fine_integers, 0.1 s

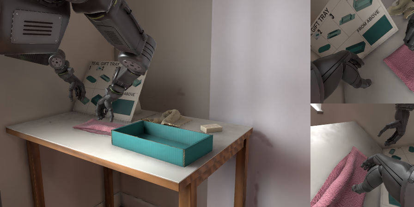R 506 135 788, -1 -1 -100, 6 100 -1, 55, tips 13 5 104, 18 73 105, 3 73 105, -11 74 102, -23 75 92. L 526 323 851, -9 0 -100, -100 0 9, 44, tips 13 -11 104, 17 -68 105, 3 -68 105, -11 -68 103, -24 -69 91. Base. Camera -332 -656 1082, 82 53 -20, 54 -84 -1
50577,13451,78773,-952,-31328,136,5518,1263,544,10449,1758,7310,10515,327,7336,10526,-1066,7369,10227,-2267,7476,9177,52644,32253,85134,21827,-21738,-1000,4429,1270,-1107,10427,1736,-6797,10542,334,-6794,10516,-1069,-6788,10253,-2366,-6933,9145,0,0,0

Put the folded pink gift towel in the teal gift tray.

50618,13663,78572,-618,-31365,14,5522,1265,570,10448,1755,7328,10514,330,7308,10530,-1061,7336,10227,-2274,7530,9192,52643,32241,85132,21824,-21739,-1002,4469,1270,-1063,10438,1751,-6874,10536,330,-6789,10520,-1066,-6805,10255,-2407,-6921,9138,1,15,-3
